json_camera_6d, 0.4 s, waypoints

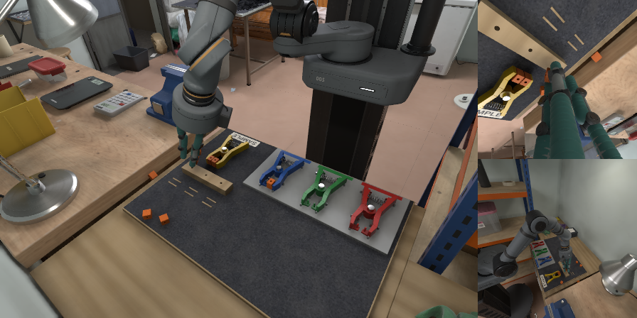R -120 -7 718, -21 59 78, -64 52 -56, 21. Base. Camera 529, -7 -76 -65
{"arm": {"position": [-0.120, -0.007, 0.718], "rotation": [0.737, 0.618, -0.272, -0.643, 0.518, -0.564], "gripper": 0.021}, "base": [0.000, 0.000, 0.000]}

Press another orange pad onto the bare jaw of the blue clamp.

{"arm": {"position": [-0.034, 0.033, 0.662], "rotation": [0.404, 0.909, -0.101, -0.771, 0.280, -0.572], "gripper": 0.009}, "base": [0.000, 0.000, 0.000]}
